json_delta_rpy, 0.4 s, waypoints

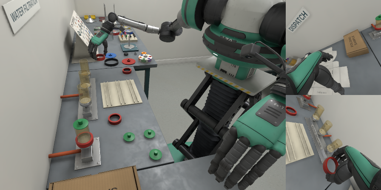R 356 -594 143, 4 -9 -100, 97 25 2, 54, tips 15 12 124, 21 81 126, 4 81 125, -12 75 122, -28 77 109. L 439 270 287, 1 0 -100, -100 0 -1, 96, tips 15 12 123, 21 -106 124, 4 -106 125, -13 -107 122, -28 -104 102. Camera 714 330 585, -48 -64 -60, -82 57 3

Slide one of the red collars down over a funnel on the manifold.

{"right": {"position": {"x": 63.2, "y": 15.9, "z": 46.1}, "rotation": {"roll": 0.1, "pitch": 0.3, "yaw": 30.7}, "grip": 0.41, "thumb": {"thumb_x": 0.2, "thumb_y": 8.5, "thumb_z": -0.7}, "index": {"index_x": -0.2, "index_y": -5.2, "index_z": -0.7}, "middle": {"middle_x": 0.2, "middle_y": -3.6, "middle_z": -1.1}, "ring": {"ring_x": 0.0, "ring_y": -0.2, "ring_z": 0.0}, "little": {"little_x": 0.1, "little_y": 0.4, "little_z": 0.1}}, "left": {"position": {"x": 0.3, "y": 0.0, "z": -0.1}}}
